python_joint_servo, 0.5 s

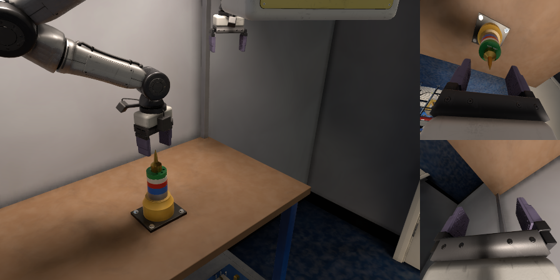R joints 81 14 -100 98 -101 80 -94, 460 18 438, 0 0 -100, 0 100 0, 94. L joints 6 67 -72 129 25 -66 -67, 171 299 236, 0 0 -100, 65 -76 0, 70. Torso joints 732. Base. Camera -655 354 647, 87 -22 -43, -24 -97 2
right.servo_j([1.410, 0.251, -1.739, 1.716, -1.758, 1.389, -1.647])
right.gripper.move(0.094)
left.servo_j([0.110, 1.165, -1.260, 2.247, 0.431, -1.152, -1.175])
left.gripper.move(0.070)
torso.move(0.732)
base.move(0.000, 0.000, 0.000)

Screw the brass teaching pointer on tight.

left.servo_j([0.153, 1.279, -1.217, 2.462, 0.517, -1.262, -1.143])
